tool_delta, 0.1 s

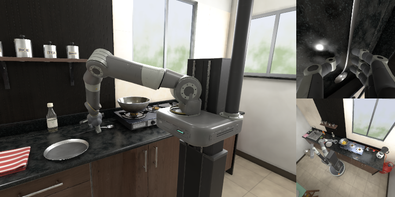R -392 478 1139, -16 79 59, -52 -57 63, 32, tips 0 -28 176, 30 26 178, 0 27 178, -30 25 178. Base. Camera 1346, 0 21 98, 100 -1 0

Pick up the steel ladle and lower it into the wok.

R498496497505512500500t500499500i500500500m500500500r500501500 B500500500
